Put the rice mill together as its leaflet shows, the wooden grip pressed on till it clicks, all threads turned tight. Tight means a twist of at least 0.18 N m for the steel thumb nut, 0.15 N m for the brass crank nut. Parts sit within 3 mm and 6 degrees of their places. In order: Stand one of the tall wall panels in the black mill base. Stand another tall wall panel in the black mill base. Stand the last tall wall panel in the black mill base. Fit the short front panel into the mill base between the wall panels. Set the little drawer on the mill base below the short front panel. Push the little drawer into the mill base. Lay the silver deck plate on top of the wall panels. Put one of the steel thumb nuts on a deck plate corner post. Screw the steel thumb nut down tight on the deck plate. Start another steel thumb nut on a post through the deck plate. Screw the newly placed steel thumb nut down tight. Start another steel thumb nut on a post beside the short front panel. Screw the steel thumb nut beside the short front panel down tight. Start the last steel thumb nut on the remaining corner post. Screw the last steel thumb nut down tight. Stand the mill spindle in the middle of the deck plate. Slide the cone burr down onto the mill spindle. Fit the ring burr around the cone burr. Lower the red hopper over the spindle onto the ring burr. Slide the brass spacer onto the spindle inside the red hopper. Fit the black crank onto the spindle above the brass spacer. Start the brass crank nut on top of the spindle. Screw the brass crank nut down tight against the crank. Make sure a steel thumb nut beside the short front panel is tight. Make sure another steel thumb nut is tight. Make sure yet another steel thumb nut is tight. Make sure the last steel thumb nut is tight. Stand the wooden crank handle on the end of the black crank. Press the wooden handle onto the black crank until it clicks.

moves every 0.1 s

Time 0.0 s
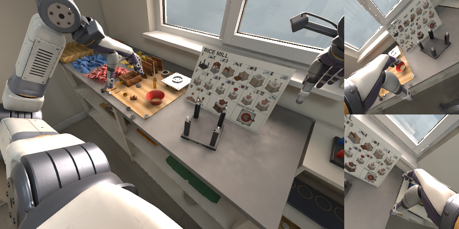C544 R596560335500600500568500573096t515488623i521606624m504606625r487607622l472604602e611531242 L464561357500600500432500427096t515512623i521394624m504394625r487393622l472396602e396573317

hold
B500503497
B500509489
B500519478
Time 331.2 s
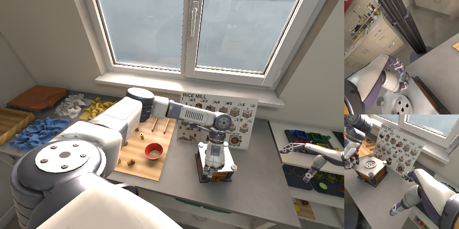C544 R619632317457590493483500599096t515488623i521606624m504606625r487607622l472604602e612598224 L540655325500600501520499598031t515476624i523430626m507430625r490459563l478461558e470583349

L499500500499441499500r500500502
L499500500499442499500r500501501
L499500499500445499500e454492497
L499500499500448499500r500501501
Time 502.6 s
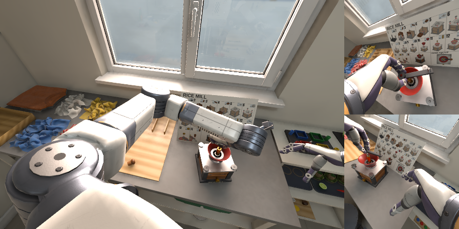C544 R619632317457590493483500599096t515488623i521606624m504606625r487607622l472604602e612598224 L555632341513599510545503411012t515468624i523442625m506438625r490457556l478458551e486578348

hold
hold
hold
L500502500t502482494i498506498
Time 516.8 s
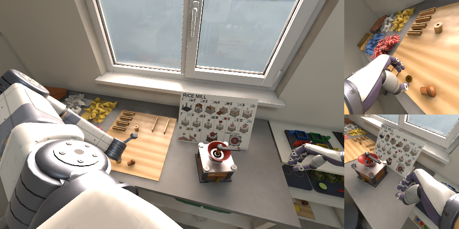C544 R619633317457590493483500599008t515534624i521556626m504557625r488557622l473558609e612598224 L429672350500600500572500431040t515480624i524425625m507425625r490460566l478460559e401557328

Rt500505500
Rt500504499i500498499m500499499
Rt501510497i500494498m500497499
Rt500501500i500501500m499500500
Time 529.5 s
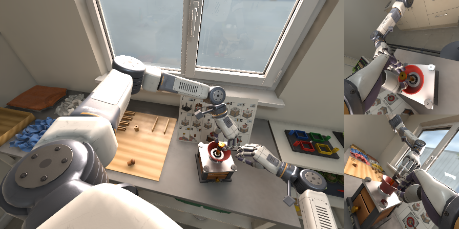C544 R574642330448570549449428547002t515538624i521555626m504555626r488556622l473558609e585623223 L555634342499600501427499568030t515476624i524431626m507430626r490459564l478460558e465557354

L500499498500462499500
L501500499500470499500r500501501l500501501e495473499
L501500499500472499500r500501501
L500500500500473500500
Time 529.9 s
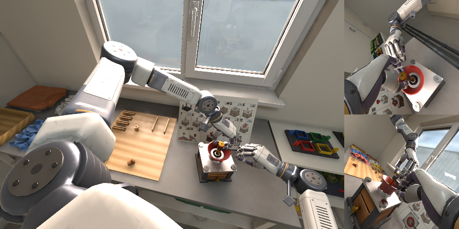C544 R574642330448570549449428548002t515538624i521555626m504555626r488556622l473558609e585623223 L555634342500600500404500529030t515476624i524431626m507430626r490460566l479461560e461547354

L499500499500475500500e509473497
L499500499500477500500
L500500499500478500500
L500500501500477500500
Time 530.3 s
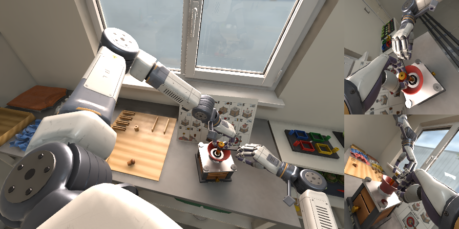C544 R574642331448570549449428547002t515538624i521555626m504555626r488556622l473558609e585623223 L555634341500600500400500499030t515476624i524431626m507430626r490460566l479461560e462541354

L500500501500476500500
L500500501500467500500
L501500500500456500500e507524502
L501500500500445499500
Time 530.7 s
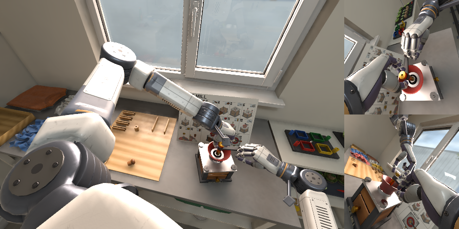C544 R574642330448570549449428548002t515538624i521555626m504555626r488556622l473558609e585623223 L555634341499600500409499458030t515476624i524431626m507430626r490460566l479461560e461550354

L502499500501440499500e536518500
L502500499501438500500
L502500499501438500500e556515493
L501501499500438501500
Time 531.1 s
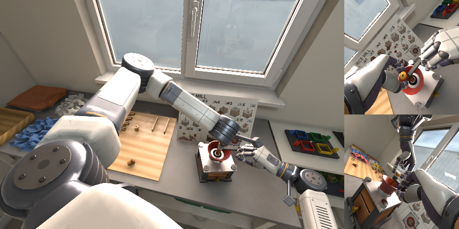C544 R574642330448570549449428548002t515538624i521555626m504555626r488556622l473558609e585623223 L555633342500600500457500410030t515476624i524431626m507430626r490460566l479461560e476557354

L500500500500438501500e551517487
L499500499500452501500
L500500499500474501500
hold
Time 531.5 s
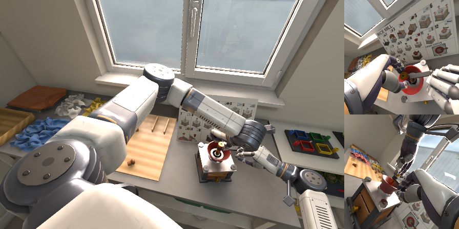C544 R574642330448570549449428547002t515538624i521555626m504555626r488556622l473558609e584623223 L555634341500600500528500404030t515476624i524431626m507430626r490460566l479461560e489563350

hold
hold
L500500500500501500500t500495500i500506500m500506500
L500501500500502500500
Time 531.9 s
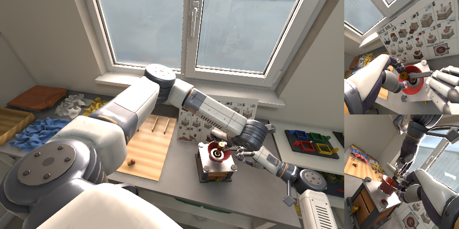C544 R574642330448570549449428548002t515538624i521555626m504555626r488556622l473558609e585623223 L555634341500600500529500404028t515475624i524432626m507432626r490460566l479461560e490563350

L500501500500502500500m500505500
L500500500500506500500t501496499i499503499m499502499
L500500500500524500500t501488497i499507498m499505498r500500498l500499498
L500500500500545500500t501485495i498508497m499507497r500500497l501500497e468485510
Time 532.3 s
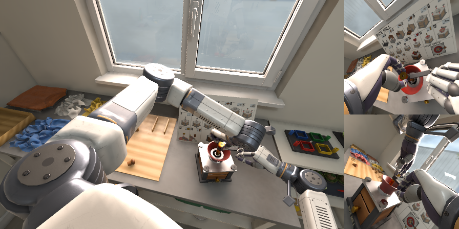C544 R574642330448570549449428548002t515538624i521555626m504555626r488556622l473558609e585623223 L555634341500600500517500401019t515471624i524437625m506436625r490460566l479461559e488562350

L499500500500558500500t501484495i499509497m500508497l501499497
L498500500500562500500t501483495i498510497r500500497l501499497e449480510
L499500500500562500500t501481494i498511497m500509496r500500497
Re500501500 L500499500500562500500t501479493m500510496r500500497l500500498e451482504
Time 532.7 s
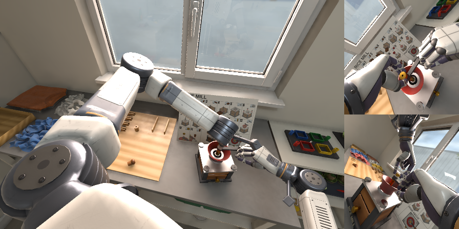C544 R574642330448570549449428547002t515538624i521555626m504555626r488556622l473558609e585623223 L555634342499600500443500418017t516469624i524437625m506437625r490460561l479460555e471556354

L500500500499559500500t501481493m500509496r500500497l500500498
L499500500499555500500t500484495i499509497m500508497l500500498e476476499
L500500500499546499500t500486495m500507497r500499497l500499498
L501500501499535499500t499487496i499508497l500499498
